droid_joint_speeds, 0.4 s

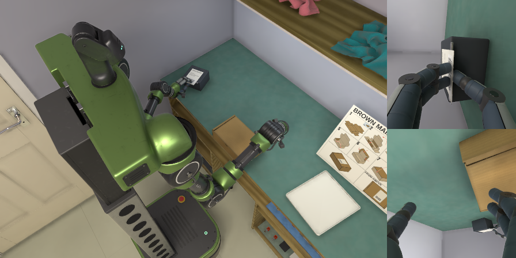R joints -4 7 101 10 -60 -148, 607 -102 897, 16 50 -85, -95 30 0, 108, tips 0 -63 145, 12 62 147, -12 62 147. L joints 40 -11 100 19 -57 -34, 514 459 838, 95 20 -25, -24 -4 -97, 0, tips 0 7 145, 12 -8 146, -12 -7 146. Torso joints 640. Base. Camera -48 -636 2121, 25 52 -82, 82 -57 -11

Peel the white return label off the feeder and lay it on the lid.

[0.00, 0.00, 0.01, 0.00, 0.00, 0.00, 0.14, 0.000, 0.000, 0.000, 0.000, 0.000, 0.000, 0.000, 0.000, 0.000, 0.02, -0.06, 0.10, 0.00, -0.04, 0.00, 1.00, 0.000, 0.000, 0.000, 0.000, 0.000, 0.000, 0.000, 0.000, 0.000, 0.000, 0.000, 0.000, 0.000]
